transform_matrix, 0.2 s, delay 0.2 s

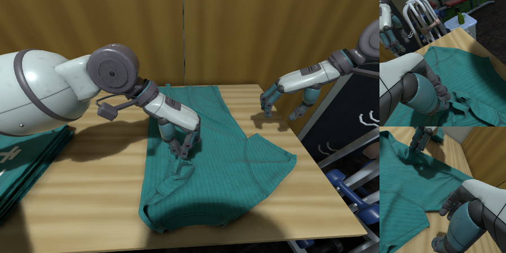R 630 -316 116, 5 -1 -100, 35 94 1, 50, tips 21 23 153, 30 93 155, 6 93 154. L 521 5 85, -10 0 -99, -3 100 0, 0, tips 20 -48 154, 31 -63 155, 6 -63 154. Base. Head -3 44. Camera 260 -4 430, 72 -4 -70, -5 -100 0
right matrix: -0.937 0.346 0.049 0.630 0.346 0.938 -0.006 -0.316 -0.047 0.012 -0.999 0.116; gripper: 0.050; thumb: 0.021 0.023 0.153; index: 0.030 0.093 0.155; middle: 0.006 0.093 0.154
left matrix: -0.994 -0.032 -0.101 0.521 -0.032 0.999 -0.001 0.005 0.101 0.002 -0.995 0.085; gripper: 0.000; thumb: 0.020 -0.048 0.154; index: 0.031 -0.063 0.155; middle: 0.006 -0.063 0.154
base: 0.000 0.000 0.000
head: -0.052 0.769

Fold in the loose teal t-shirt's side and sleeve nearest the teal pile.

right thumb: 0.022 0.023 0.154
left matrix: -0.990 -0.031 -0.140 0.521 -0.030 1.000 -0.007 -0.012 0.140 -0.003 -0.990 0.094; thumb: 0.024 -0.071 0.146; index: 0.029 -0.048 0.150; middle: 0.007 -0.059 0.152
